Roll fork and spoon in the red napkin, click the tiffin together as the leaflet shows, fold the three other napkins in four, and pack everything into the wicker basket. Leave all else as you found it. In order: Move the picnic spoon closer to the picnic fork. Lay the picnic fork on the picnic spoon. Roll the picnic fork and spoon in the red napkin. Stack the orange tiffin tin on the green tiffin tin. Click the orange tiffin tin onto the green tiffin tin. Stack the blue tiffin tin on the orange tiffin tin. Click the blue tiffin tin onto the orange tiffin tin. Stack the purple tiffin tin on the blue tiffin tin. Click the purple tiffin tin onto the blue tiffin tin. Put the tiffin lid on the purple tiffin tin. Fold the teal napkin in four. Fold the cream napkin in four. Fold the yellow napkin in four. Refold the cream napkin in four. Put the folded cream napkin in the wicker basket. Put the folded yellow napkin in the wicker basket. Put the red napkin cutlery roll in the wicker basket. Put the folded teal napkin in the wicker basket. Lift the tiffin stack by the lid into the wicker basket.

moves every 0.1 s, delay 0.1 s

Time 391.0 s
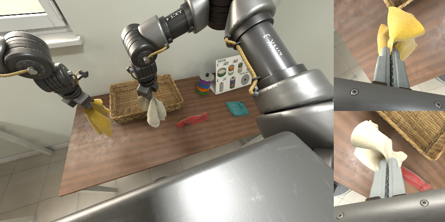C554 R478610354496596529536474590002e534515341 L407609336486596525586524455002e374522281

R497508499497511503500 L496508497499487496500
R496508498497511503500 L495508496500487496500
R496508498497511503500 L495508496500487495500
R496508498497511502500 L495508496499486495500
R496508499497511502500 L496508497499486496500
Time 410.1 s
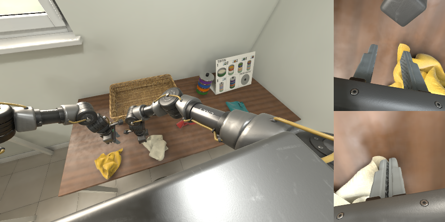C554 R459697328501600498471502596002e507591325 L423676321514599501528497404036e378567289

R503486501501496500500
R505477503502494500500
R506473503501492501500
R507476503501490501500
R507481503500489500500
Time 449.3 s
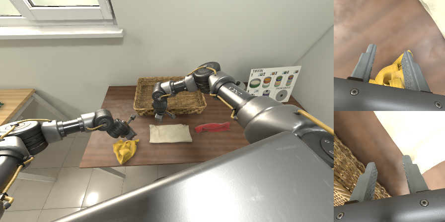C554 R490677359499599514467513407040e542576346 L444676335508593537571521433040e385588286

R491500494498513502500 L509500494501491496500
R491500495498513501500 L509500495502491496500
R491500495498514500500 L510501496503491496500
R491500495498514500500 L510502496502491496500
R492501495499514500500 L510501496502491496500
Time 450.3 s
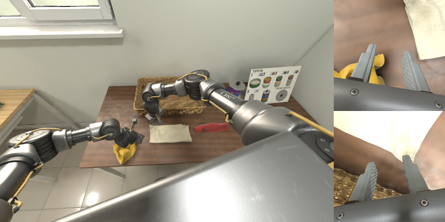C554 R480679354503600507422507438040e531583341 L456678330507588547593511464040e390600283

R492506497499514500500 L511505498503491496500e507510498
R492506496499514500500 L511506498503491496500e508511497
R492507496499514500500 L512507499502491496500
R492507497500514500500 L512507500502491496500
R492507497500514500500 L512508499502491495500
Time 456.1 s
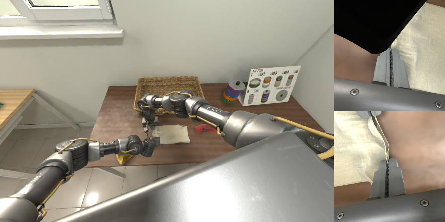C554 R474696351505600500400505495002e517596329 L476695332502581558600494505002e410614282

R501486502 L501487500
R502486500 L501486500
R501492499 L501491499
R500497500
hold
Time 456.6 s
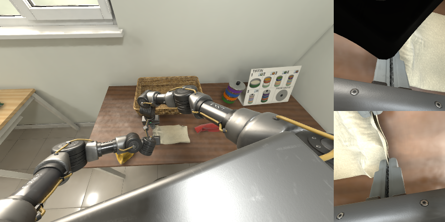C554 R475691351505600500400505495002e521593333 L476690332502582558600494505002e408615280

hold
hold
hold
Le500503496
Le498512487
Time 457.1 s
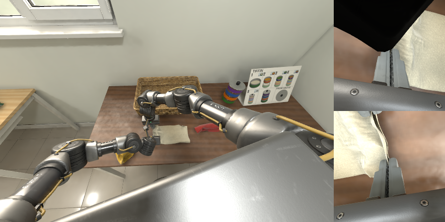C554 R475691351505600500400505495002e521593332 L476690332502582558600494505002e408615280

R500500500 Le498518479
Le499520476
Le501519477
Le502518477
R501497500 L501497500e503514482
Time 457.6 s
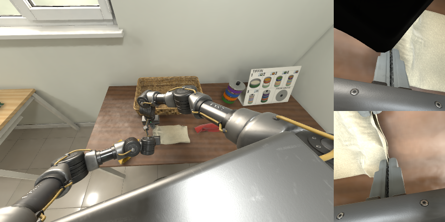C554 R475691351505600500400505495002e521593332 L476690332502582557600494505002e408623270

R503491500500500501500 L502491500500500501500
R505485500500500502500 L505484501500500503500
R506480500500500503500 L507479501500500503500
R508478500500500503500 L509477501500500503500
R509476501500500503500e522484515 L509476501
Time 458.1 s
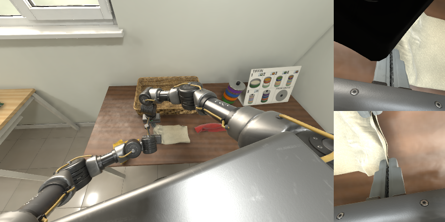C554 R476685351503600500400503495002e527591337 L478684332500582557600497505002e410628265

R511476500e518479515 L510477500500500502500
R512477500e514476514 L512478500
R513479500e513477512 L513478501
R513479501499500500500e513476511 L513478501
R514479501e513476510 L513479500
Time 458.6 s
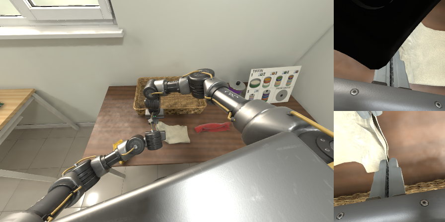C554 R482672351500600501400500495002e537580344 L484671332497582557600500505002e418630264

R514478500e513476509 L514478500
R513478500e513479507 L514478500
R513478501e514480506 L513479501
R513479501e513477506 L514478501
R514479501e511475506 L514478501
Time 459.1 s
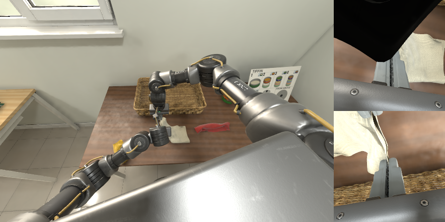C554 R489661351500600500400500495002e545568349 L491660333497582557600500505002e427632265

R512480500e513479504 L513481500
R510485500e511484502 L510485500
R506491500e505489501 L506490500e508498502
R503496500 L502496500
hold
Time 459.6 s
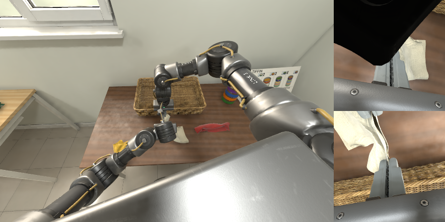C554 R495652352500600500400500495002e550558351 L497651333497582557600500505002e435631266

hold
hold
R500500500
hold
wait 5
R499494500501504500500 L497496500501503500500
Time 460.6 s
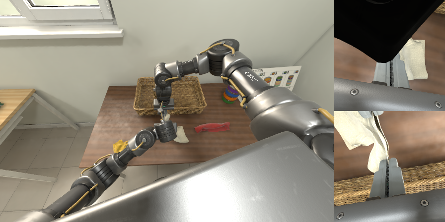C554 R496651352500600500400500495002e550557351 L497650333497582557600500505002e436631266

R498488501503507501500 L494491501503507500500
R498483502504510501500e500484501 L491487502504510501500
R497481501505512501500e498478500 L489485502505512502500
R497480501505513501500e498478499 L488484502505514502500
R497481502505514502500e497479499 L489485502505514501500
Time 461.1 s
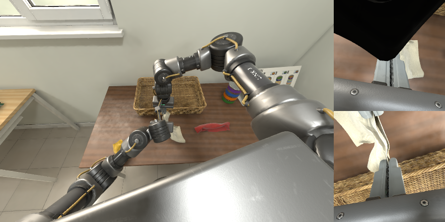C554 R495645352499600506400498509002e550551351 L493646334504579562600502491002e432633263

R498482502505514501500e494479498 L490486503506513501500
R497484502505513501500e494483498 L490486504506513502500e507509480
R497488501505513502500e497490499 L489488504505513502500
R496490502506512504500 L489489504506512503500
R496492502506511506500 L489491504507510506500
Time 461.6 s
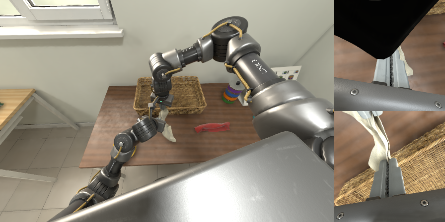C554 R493636353498599516406493533002e548542350 L488638335519573566594506466002e437639251

R495492502506510508500 L488491505507509509500
R495494503507509509500 L489492506507509509500
R495494503507509509500 L489492506507509509500
R494494502507509509500 L488492505507509509500
R494494502507508509500 L489492505506509509500
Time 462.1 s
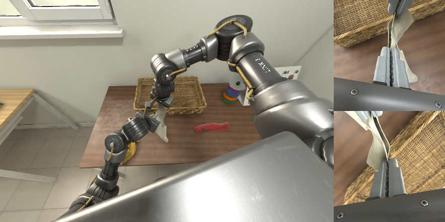C554 R490632355488595530417474549002e551541350 L481633338521566572583527451002e436640248

R494494502507508509500 L489492505507509509500
R495494502507509509500 L489492505507508509500
R494494502507509509500e491492498 L488493506507508509500
R493495502507509509500e487487497 L489493507507509509500e499500501
R493494502507509509500e487492497 L489493506507509509500e497498502
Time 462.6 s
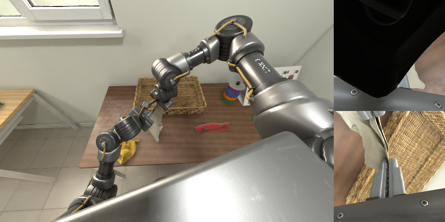C554 R487628356478587545432453557002e548539350 L475629341523560576568546443002e434640249

R494494502507509509500e487498498 L490493506507509509500e492497503
R495495502507509509500e485500498 L489494506507509509500e485497505
R494496502507509509500e478495495 L489495507506508509500e480496505
R494497502507509508500e471489492 L489496507506508509500e476496505
R493496502507509508500e465486489 L489496507507509509500
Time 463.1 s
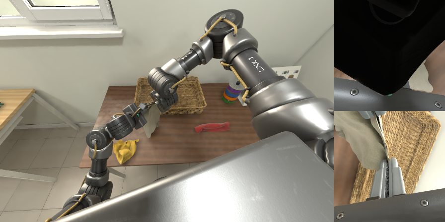C554 R484626357474577558450438560002e541538349 L469626345525555579551562441002e429639250

R493496502507509509500e461487486 L490496507507510509500
R494495502507509509500e458489483 L491496508507509509500
R495497502507509509500e455492480 L491497508507509509500
R494497502507509509500e452495476 L491497507507509509500
R495498502506508507500e459498478 L492498506506507507500
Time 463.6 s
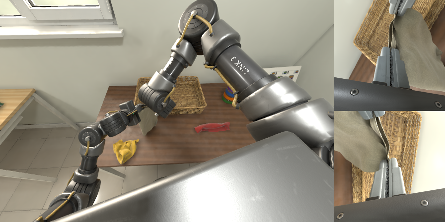C554 R481624358472564572471424557002e521532341 L464624349530550581529577443002e417636252

R496498501504506505500e471500483 L494500504504505505500
Re485500490 L498500502
R500499500501501501500
hold
hold
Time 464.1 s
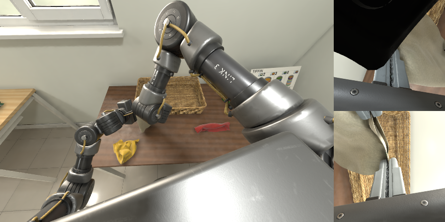C554 R479624359474557578481418554002e508531334 L462624351533547582519582446002e413635252

hold
hold
hold
Le484494503
Le466486507
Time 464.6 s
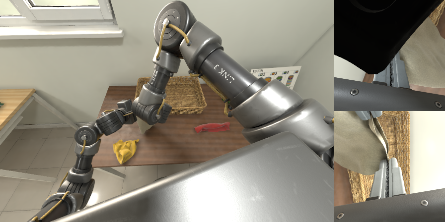C554 R479624359474557578481418554002e508531334 L462624351533547582519582446002e413635252

Le458479511
Le458475513
R500500500 Le461472514
Le465470515
Le468468516
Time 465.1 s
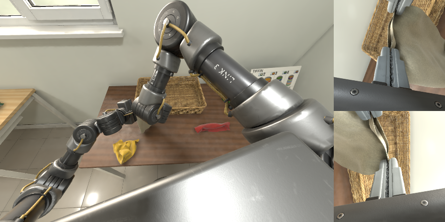C554 R479623359474557578481418554002e508531333 L462624351533547582519582446002e393624258

Le471466517
Le475465517
Le479464518
Le482463518
Le485463519
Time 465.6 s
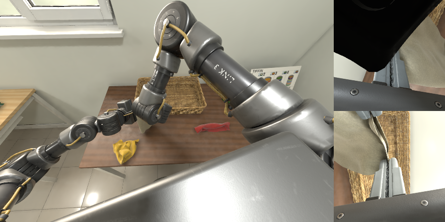C554 R479624359474557578481418554002e508531334 L462624351533547582519582446002e379606267

Le488462519
Le492462519
Le495462519
Le498461520
Le501460520
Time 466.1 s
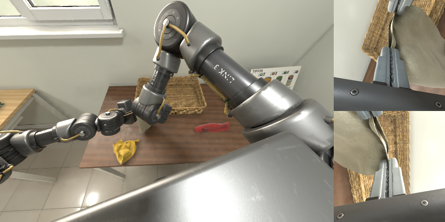C554 R479624359474557578481418554002e507532334 L462624351533547582519582446002e373586277

Le505460520
Le508460520
Le511458520
L500500500e512469516
Le507485508
